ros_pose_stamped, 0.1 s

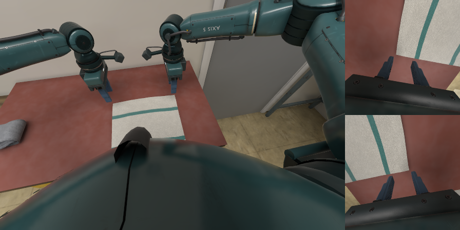R 499 -100 279, -1 1 -100, 100 -3 -1, 45. L 505 150 280, -1 0 -100, -100 1 1, 45. Base. Camera 99 -15 672, 55 -12 -83, -21 -98 0
right_pose: {position: {x: 0.4991, y: -0.1002, z: 0.2786}, orientation: {x: -0.718, y: -0.696, z: 0.002, w: 0.008}}
right_gripper: {position: 0.0448}
left_pose: {position: {x: 0.5053, y: 0.1501, z: 0.2804}, orientation: {x: 0.702, y: -0.712, z: -0.003, w: 0.004}}
left_gripper: {position: 0.0451}
base: {forward: 0.0000, left: 0.0000, turn_left: 0.000}

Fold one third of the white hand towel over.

right_pose: {position: {x: 0.5121, y: -0.1008, z: 0.2756}, orientation: {x: -0.718, y: -0.696, z: -0.001, w: 0.000}}
left_pose: {position: {x: 0.5185, y: 0.1503, z: 0.2774}, orientation: {x: 0.702, y: -0.712, z: 0.001, w: -0.001}}
base: {forward: 0.0000, left: 0.0002, turn_left: 0.000}
